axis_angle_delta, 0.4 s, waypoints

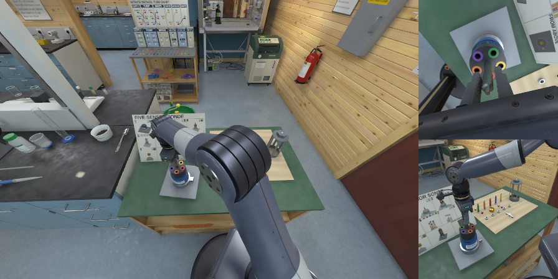R 223 527 214, 0 0 -100, 93 37 0, 26. Base. Head 33 49. Camera 6 198 774, 56 36 -75, 54 -84 0

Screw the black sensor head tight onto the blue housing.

position: -0.1 0.1 -0.1; rotation: -0.01 0.00 1.00 39.5
base: 0.0 0.0 -0.1
head: -0.1 0.0
